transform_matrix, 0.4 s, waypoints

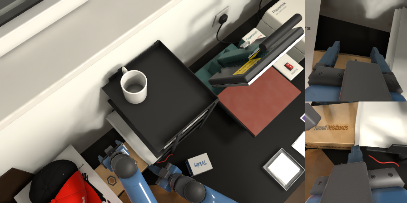R 652 22 770, 78 22 -59, 27 -96 0, 0. L 816 110 790, 55 2 -83, 5 -100 0, 82. Camera 555 106 1891, 26 -23 -94, -66 -76 0
right matrix: 0.569 0.273 0.775 0.652 0.158 -0.962 0.223 0.022 0.807 -0.005 -0.591 0.770; gripper: 0.000
left matrix: 0.832 0.048 0.553 0.816 0.041 -0.999 0.025 0.110 0.553 0.002 -0.833 0.790; gripper: 0.082

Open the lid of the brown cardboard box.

right matrix: 0.567 0.273 0.777 0.657 0.157 -0.962 0.224 0.023 0.808 -0.004 -0.589 0.774
left matrix: 0.837 0.046 0.546 0.815 0.038 -0.999 0.026 0.109 0.547 -0.001 -0.837 0.780
